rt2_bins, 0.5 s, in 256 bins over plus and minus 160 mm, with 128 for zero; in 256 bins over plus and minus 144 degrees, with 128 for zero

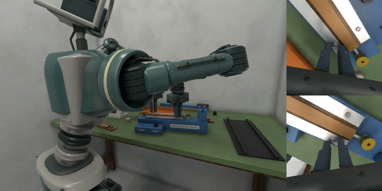R 435 -158 97, 0 0 -100, 90 -43 0, 15. L 428 2 96, 0 0 -100, -90 44 0, 15. Base. Camera -244 -515 391, 73 64 -23, 65 -76 -6

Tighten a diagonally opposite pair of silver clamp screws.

0 127 128 126 128 128 128 220 128 128 126 128 128 128 221 128 128 128
